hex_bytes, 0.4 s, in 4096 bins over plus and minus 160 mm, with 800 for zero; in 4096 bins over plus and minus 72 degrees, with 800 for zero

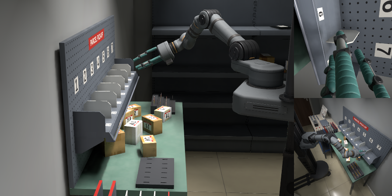R -52 438 2104, -90 44 1, -36 -72 -60, 49. Camera 706, 0 29 96, 100 1 0

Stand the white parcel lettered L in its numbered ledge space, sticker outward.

B1678776E899A334C8567
